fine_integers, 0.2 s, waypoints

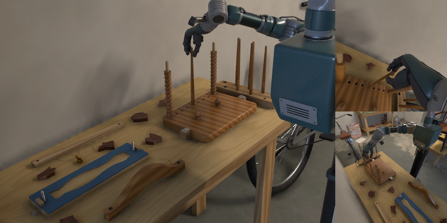R 617 -160 1067, 11 1 -99, 98 -18 11, 12, tips 15 34 124, 24 64 125, 6 58 124, -10 40 61, -21 38 55. Base. Camera -337 947 1558, 63 -63 -46, -72 -69 -5
61706,-16032,106650,23621,19646,1396,1205,1481,3419,12396,2434,6442,12531,621,5805,12388,-973,4016,6083,-2087,3848,5547,0,0,0

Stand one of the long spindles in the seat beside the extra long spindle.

61708,-16026,106642,23622,19647,1395,2027,1477,2914,12396,2341,6552,12529,617,6370,12440,-978,4072,6347,-2080,3848,5833,1,0,-3
